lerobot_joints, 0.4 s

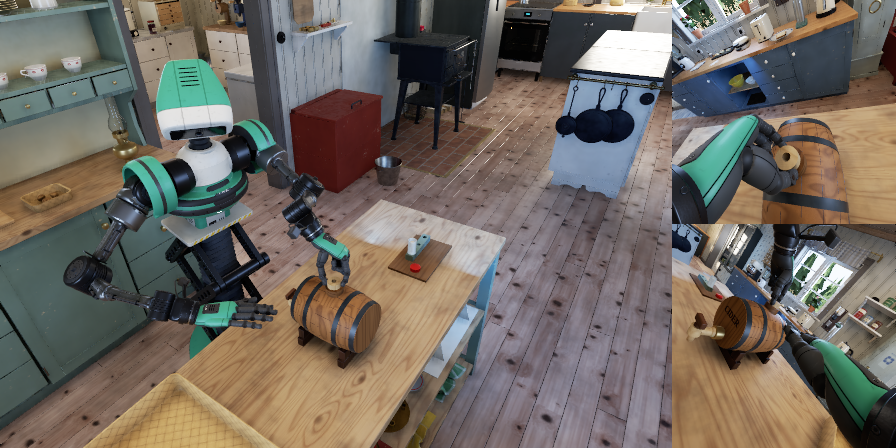R joints 20 58 -11 101 102 -46 -45, 545 -263 952, 33 35 -88, 61 63 48, 28, tips 55 104 74, 27 141 100, 5 153 102, -18 145 97, -40 123 85. L joints 76 0 -52 67 18 -94 81, 653 -27 1022, 14 -21 -97, -85 -53 -1, 21, tips 15 -21 124, 14 -69 125, 7 -45 63, -10 -43 56, -22 -42 51. Torso joints 260. Base. Camera 1286 -674 1809, -58 60 -55, 74 67 -4
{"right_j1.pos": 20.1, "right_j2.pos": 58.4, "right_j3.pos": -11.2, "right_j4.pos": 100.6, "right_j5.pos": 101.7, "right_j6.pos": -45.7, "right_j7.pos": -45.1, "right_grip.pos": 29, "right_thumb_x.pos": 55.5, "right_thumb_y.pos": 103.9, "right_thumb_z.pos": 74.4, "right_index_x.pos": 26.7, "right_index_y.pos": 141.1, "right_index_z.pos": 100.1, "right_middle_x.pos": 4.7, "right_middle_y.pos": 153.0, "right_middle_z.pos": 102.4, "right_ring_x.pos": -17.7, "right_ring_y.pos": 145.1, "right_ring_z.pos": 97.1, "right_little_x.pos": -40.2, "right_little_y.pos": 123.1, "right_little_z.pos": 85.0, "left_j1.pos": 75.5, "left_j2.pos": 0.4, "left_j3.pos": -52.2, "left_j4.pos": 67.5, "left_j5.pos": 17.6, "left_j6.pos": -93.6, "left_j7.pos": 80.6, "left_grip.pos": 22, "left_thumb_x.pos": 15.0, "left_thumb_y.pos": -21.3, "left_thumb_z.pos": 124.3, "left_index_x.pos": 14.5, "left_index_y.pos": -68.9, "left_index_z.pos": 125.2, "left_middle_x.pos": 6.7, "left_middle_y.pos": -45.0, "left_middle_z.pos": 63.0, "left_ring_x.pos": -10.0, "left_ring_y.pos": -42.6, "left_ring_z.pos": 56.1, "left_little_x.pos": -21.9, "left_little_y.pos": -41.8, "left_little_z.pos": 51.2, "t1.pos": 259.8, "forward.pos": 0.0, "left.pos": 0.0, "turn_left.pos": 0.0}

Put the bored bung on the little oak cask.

{"right_j1.pos": 20.2, "right_j2.pos": 58.4, "right_j3.pos": -11.3, "right_j4.pos": 100.7, "right_j5.pos": 101.6, "right_j6.pos": -45.7, "right_j7.pos": -45.0, "right_grip.pos": 29, "right_thumb_x.pos": 55.5, "right_thumb_y.pos": 103.4, "right_thumb_z.pos": 74.2, "right_index_x.pos": 26.3, "right_index_y.pos": 143.3, "right_index_z.pos": 97.0, "right_middle_x.pos": 4.8, "right_middle_y.pos": 153.1, "right_middle_z.pos": 102.3, "right_ring_x.pos": -17.8, "right_ring_y.pos": 145.1, "right_ring_z.pos": 97.1, "right_little_x.pos": -40.3, "right_little_y.pos": 123.1, "right_little_z.pos": 84.9, "left_j1.pos": 75.2, "left_j2.pos": 1.4, "left_j3.pos": -51.0, "left_j4.pos": 70.0, "left_j5.pos": 17.6, "left_j6.pos": -93.6, "left_j7.pos": 81.5, "left_grip.pos": 27, "left_thumb_x.pos": 14.9, "left_thumb_y.pos": -16.7, "left_thumb_z.pos": 124.4, "left_index_x.pos": 14.5, "left_index_y.pos": -74.3, "left_index_z.pos": 125.2, "left_middle_x.pos": 6.7, "left_middle_y.pos": -45.0, "left_middle_z.pos": 64.0, "left_ring_x.pos": -10.5, "left_ring_y.pos": -42.1, "left_ring_z.pos": 56.5, "left_little_x.pos": -21.3, "left_little_y.pos": -40.9, "left_little_z.pos": 52.0, "t1.pos": 259.8, "forward.pos": -0.1, "left.pos": 0.0, "turn_left.pos": 0.0}
